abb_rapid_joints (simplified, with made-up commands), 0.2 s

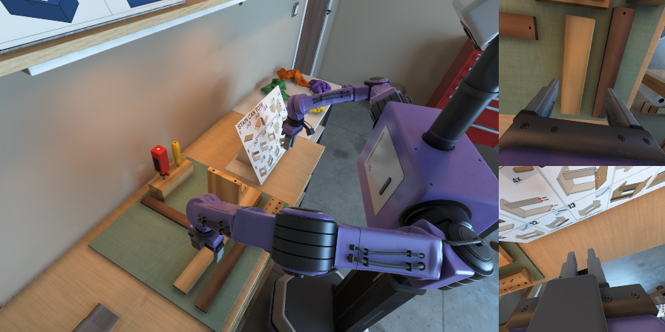R joints 134 106 30 129 -78 -101 91, 342 -388 139, 0 0 -100, -50 -87 0, 21. L joints 107 16 36 79 108 58 -87, 557 154 102, -1 0 -100, -92 39 1, 77. Torso joints 843. Base. Camera 424 537 874, 6 -71 -70, -98 -17 9
T_ROB_R: MoveAbsJ [134.2,106.1,29.6,128.7,-78.3,-100.9,90.8], v10, fine, tool0;
T_ROB_R: g_MoveTo 21.2;
T_ROB_L: MoveAbsJ [107.1,16.4,36.2,79.4,108.0,57.5,-86.6], v10, fine, tool0;
T_ROB_L: g_MoveTo 77.2;
Set_torso [842.6];
Set_base [0.0,0.0,0.0];

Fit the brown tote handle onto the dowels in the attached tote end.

T_ROB_R: MoveAbsJ [134.1,106.3,29.8,128.9,-78.3,-101.1,90.9], v10, fine, tool0;
T_ROB_L: MoveAbsJ [100.2,13.6,36.8,71.2,108.1,56.3,-85.9], v200, fine, tool0;
